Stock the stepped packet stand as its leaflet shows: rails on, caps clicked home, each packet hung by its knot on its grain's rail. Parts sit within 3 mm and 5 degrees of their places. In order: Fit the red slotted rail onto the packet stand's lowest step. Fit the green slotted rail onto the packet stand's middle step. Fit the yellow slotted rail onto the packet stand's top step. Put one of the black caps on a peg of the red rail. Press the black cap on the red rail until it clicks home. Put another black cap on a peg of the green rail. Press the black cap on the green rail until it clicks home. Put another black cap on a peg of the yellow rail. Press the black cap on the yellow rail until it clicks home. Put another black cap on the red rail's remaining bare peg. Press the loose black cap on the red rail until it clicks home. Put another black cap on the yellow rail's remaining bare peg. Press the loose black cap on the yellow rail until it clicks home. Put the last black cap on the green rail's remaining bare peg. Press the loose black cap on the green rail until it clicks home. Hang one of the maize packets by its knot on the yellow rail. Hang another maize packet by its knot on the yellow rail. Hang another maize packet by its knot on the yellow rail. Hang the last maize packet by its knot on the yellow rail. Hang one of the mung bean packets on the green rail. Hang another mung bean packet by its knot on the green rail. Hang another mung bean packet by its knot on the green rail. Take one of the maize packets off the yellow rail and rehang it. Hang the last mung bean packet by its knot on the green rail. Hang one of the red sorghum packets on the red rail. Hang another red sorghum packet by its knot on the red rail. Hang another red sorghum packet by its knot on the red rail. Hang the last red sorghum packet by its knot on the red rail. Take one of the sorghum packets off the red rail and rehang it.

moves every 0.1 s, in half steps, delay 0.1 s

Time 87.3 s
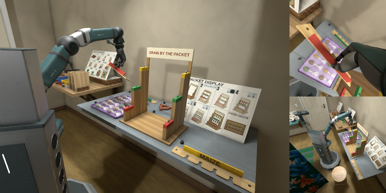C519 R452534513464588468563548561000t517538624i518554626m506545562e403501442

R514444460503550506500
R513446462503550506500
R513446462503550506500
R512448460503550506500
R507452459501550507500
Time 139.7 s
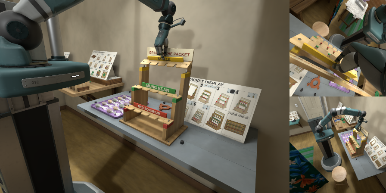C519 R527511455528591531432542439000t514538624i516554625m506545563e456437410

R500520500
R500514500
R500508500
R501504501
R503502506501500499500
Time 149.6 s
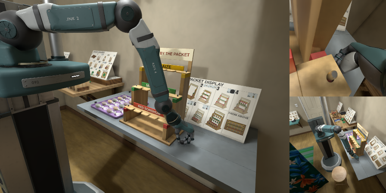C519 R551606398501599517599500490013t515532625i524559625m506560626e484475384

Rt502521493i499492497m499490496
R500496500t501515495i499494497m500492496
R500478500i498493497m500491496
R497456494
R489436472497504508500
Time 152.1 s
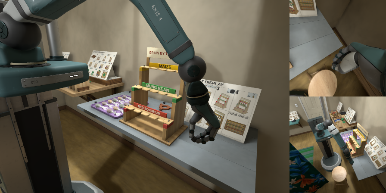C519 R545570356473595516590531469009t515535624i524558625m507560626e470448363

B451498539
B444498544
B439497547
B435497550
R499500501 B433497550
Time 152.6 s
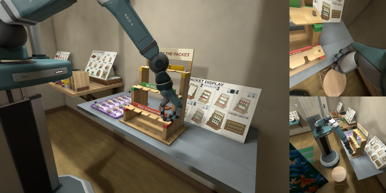C519 R522569393471595512594531483009t515535624i524558625m507560626e447448388

B433497550
B435497549
B440497546
B445498541
R501500499t501514496 B452498535
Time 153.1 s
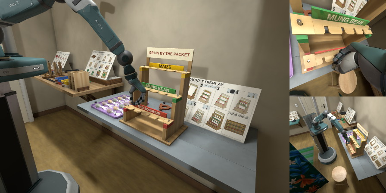C519 R485569433469595506595531502009t515535624i524558625m507560626e413448415

B460498530
B470499523
R503502497 B480499513
B491499506
hold
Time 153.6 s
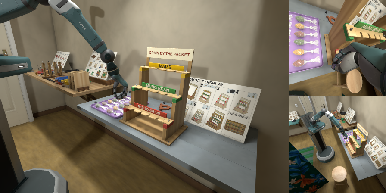C519 R461569452469595503595530511010t515534624i524558625m507560626e391448426

hold
hold
hold
R513502493504506493500
R533508487507512484500
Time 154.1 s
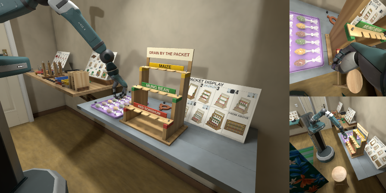C519 R461569452469595503595531511010t515534624i524558625m507560626e391448426

R551516486513514473500
R564520488514516466500t502516494m499490495
R557518492513512468500t502518493i498493497m499489494
R542510497509504475500t503520492i498492497m499488494
R521504499504502484500t502521491i498491496
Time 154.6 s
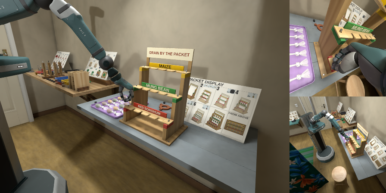C519 R475573450493599515600507502009t516535624i524558625m507560625e394453424

Rt501518493i498492497m499489495
R501500499t500514495i499494498m499491496
hold
R500502500
R500514500
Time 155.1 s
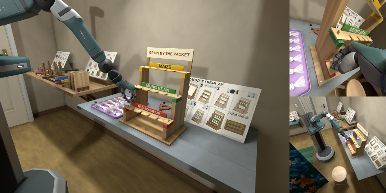C519 R478574450499599517600500501009t516535624i524558625m506560625e395455424

R500524500
R501524499
R500518500
R499510499
hold
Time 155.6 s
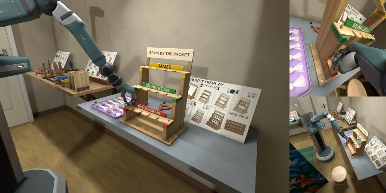C519 R479579450499599517600500501009t516535624i524558625m506560625e397458424

R500500500
hold
Rt500510497i499495498m500493497
Rt500503499i499498499m500498499
R501502499t500499500i500501500m500501500
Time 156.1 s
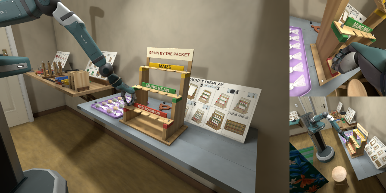C519 R478579450500599517600500501009t516535624i524558625m506559625e397458424

R501504499t500497500i500504500m500503500
R500502500t500497500i500504500m500504500
R500494500
R500484497m500503500
R493482496m500502500
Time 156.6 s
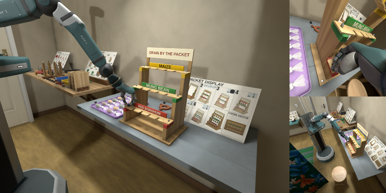C519 R479579449500599517600500501017t516531624i524562625m506563625e397458424

R484486493i500501500
R482494490t500499500i500502500
R485502490t499499500
R492512494500500500500
R496518499t499499500
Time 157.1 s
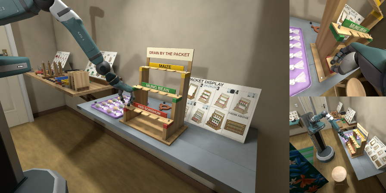C519 R475576447500599517600500501019t516530624i524564625m506565625e395454423

R500520500
R497524500i500501501
R497522500
R496522499i500504502
hold
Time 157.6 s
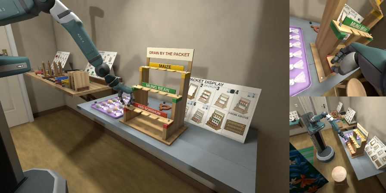C519 R476578447502599517600498501019t515529624i524561624m506565625e396456423

Ri500506503
R493520499
R494512497i500507503
R496504499i500507502
R499496499i500507502
R499486499
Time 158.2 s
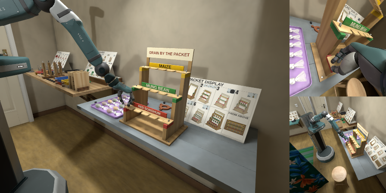C519 R475578448501599517600499501020t515529624i523564626m506565625e396455423

R499472499i501503501
R493464501499498501500t500495500i500502499m500505500
R465476513497494503500i500501498
R431496526497488503500
R409514545496482501500i500500499
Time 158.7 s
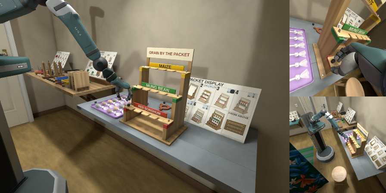C519 R469572449499599515600501504029t515525624i524570626m506569625e392449424

R405524560494478503500
R412528576494474503500
R419528589496472501500
R422528594496472501500
R423526596497472500500
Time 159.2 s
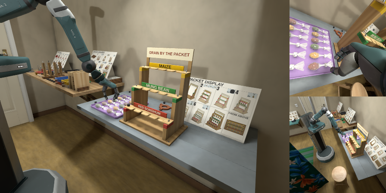C519 R446578468495599510596503527030t515524624i524570625m506569625e387446434

R423526596497472500500
R422526594499472499500
R423526596499472499500
R423526596499472499500
R423526596500472497500
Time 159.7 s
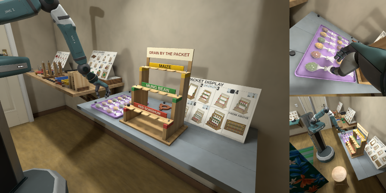C519 R426586493494600505586503551030t515524624i524570625m506569625e381450450

R425526594500472497500
R427524589500474497500
R433520577500478497500
R449516559501482499500
R463510539501488499500
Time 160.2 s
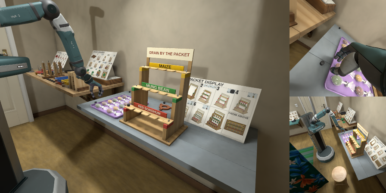C519 R408592515495600503571501571030t515524624i524570625m506569625e372457465

R480504520
R493502507
hold
hold
hold
hold
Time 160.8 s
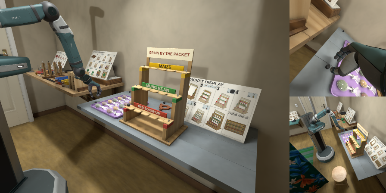C519 R404593519495600504568500573030t515524624i524570625m506569625e369459468

R500514500t500502500m500499500
R500530503t501509499i500496500m500496499
R500546506501498499500t500502500i500499500m500499500
R499552504t501509498i500495499m500495499
R499544501t499501501i500496501m500496501
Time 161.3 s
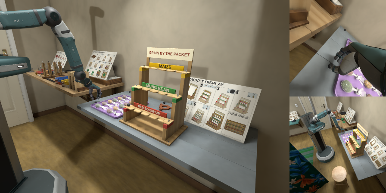C519 R404601520496600504568500574024t516529624i524568625m506567625e370464470

R500530500i500497501
R500516500t499500502i500497501m500496501
R500506500t500503501i500494500m500495500
Rt500505500i500493500m500494500
Rt500507500i500493500m500494500
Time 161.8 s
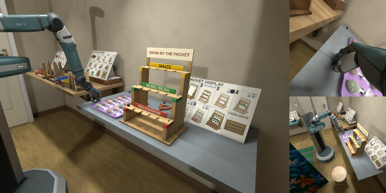C519 R404607520496600504568500574014t515532625i524561626m506561626e371471471

Rt500503499i500497499m500499499
Rt501512496i499495498m500495497
Rt502521492i498491496m500492495
Rt503526489i498488495m499488494
R500496500t502524490
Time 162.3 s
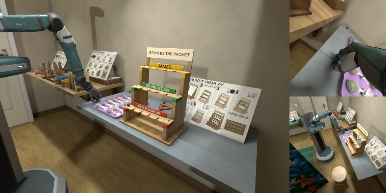C519 R404607520496600504568500574009t515535624i524559626m506559625e371471471

R500480500t502523491
R503460494500502500500
R519446473499506501500
R537444449497512503500
R553454423497518503500
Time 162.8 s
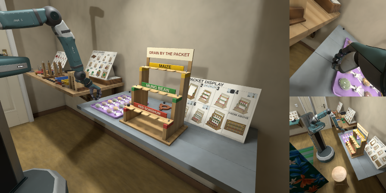C519 R407597516496600504570500571008t515536624i525558625m505559625e371464469

R561464403496522504500
R564468391496524504500
R564470389496524504500
R564470389494524503500
R564470389496524501500
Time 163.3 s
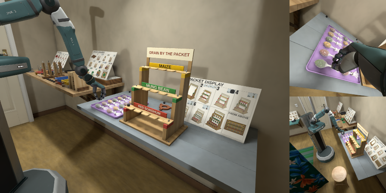C519 R422588490493600502584505554008t515536624i525558625m505559625e379452454

R563470387497526503500
R561470386497526503500
R563468384497524500500
R563468384497524500500
R561468386497524500500
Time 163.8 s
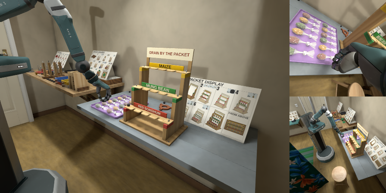C519 R438579460492600501594507533008t515536624i525558625m505559625e385444435

R560468384497524500500
R559466383497524500500
R557466382497524500500
R556464383497522500500
R553464383499522499500
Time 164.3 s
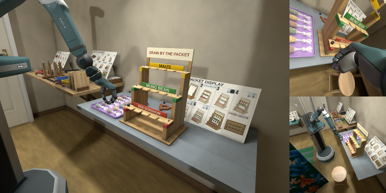C519 R453570430492600502599508511008t515536624i525558625m505559625e387439417

R552466382499524499500i496488495
R552466382500524497500
R552464384500522497500
R550464383500522497500
R550464383500522497500
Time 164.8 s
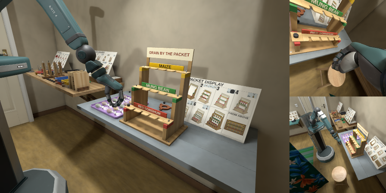C519 R467560399494600503599506489008t515536624i523559625m505559625e386437402

R550464383501522496500
R549464384500522494500
R546464384500522494500
R540466390500520494500
R535468401500518494500
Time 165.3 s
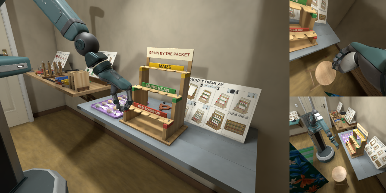C519 R481550368499600505595503469008t515536624i523559625m505559625e387440390

R524474422500514494500
R514482446500510497500
R506492472
hold
R499500499499500499500
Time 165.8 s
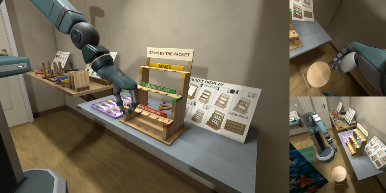C519 R486546353502600506592501460008t515536624i523559625m505559625e387444383

hold
hold
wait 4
Rt501522491i498487495
hold
hold
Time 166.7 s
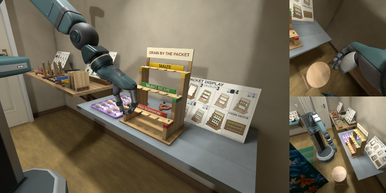C519 R485546353502600505592500460008t515536624i523558625m505559625e387444383

B503500503
B513500512
R500502500 B527501527
R504504501 B540502547
R506504506 B550504559
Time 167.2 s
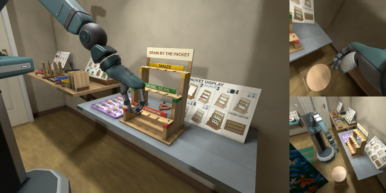C519 R495545358502600506593500463008t514536624i523558625m505559625e393444384

B557505564
B559505564
B558505560
B554505555
R499498501500500500500 B546504546
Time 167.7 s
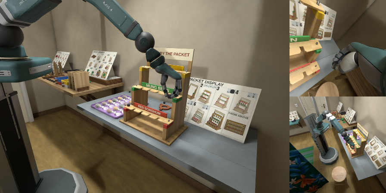C519 R532546400501600506599500483008t514536624i523558625m505559625e426444403

B534504533
R497496497 B520503519
hold
R496496496
hold
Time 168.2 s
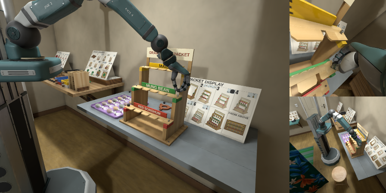C519 R544546419500600506600501492008t514536624i523558625m505559625e442444415

hold
hold
hold
R499510501 B500500500
R499522507500498500500
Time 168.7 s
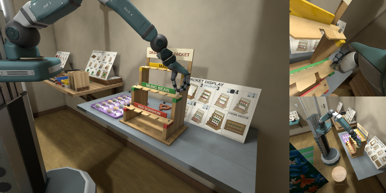C519 R544546419500600506600500492008t514536624i523558625m505559625e441444415

R500524506
R500518503
R500510500
hold
hold
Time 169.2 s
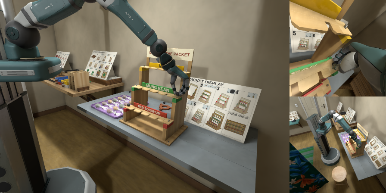C519 R544550420500600506600500492008t514536624i523558625m505559625e443446415

hold
Rt501511497i499493498m500493497
R500502500t500501500i500499500m500499500
R500504500t500498500i500502500m500502500
Rt500497500i500505500m500505500
R500492497t500495499i500506499m500506499
R499482496t501495500i500506500m501506500
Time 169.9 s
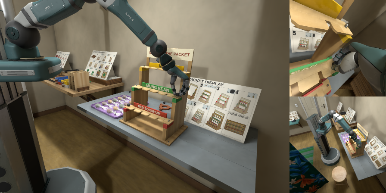C519 R544551420500600506600500492014t514533625i524561626m505561625e443447415

R492480494t501497500i500503500m501502500
R486484494500500500500
R482494493i500499500
R483502491499500501500m500499500
R489512494
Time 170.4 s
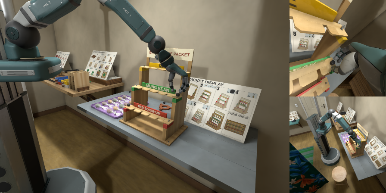C519 R541547418500600505600500492022t515529624i524566625m506566625e441443415

R497516497
R500520500
R499524501
R497522500
R497522500i500503501
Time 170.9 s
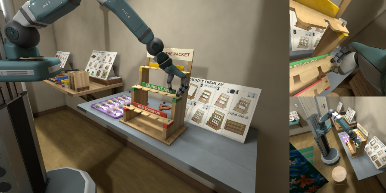C519 R540549417501600505600499492021t515529624i523563624m506565625e441443414

hold
Ri501504502
R496520499i501505502
R496512499
R496502499i501506502
R497494500
R499484499i501505502
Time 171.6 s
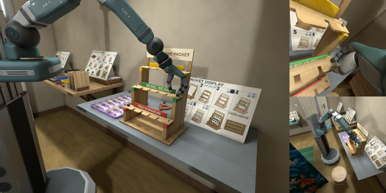C519 R540549418500600505600500492022t515528624i524565626m506565625e441443414

R500470500i500501500
R499460493501504501500t500495500i500502499m500505500
R492468472511522509500
R482482448521540516500
R476492431525552520500
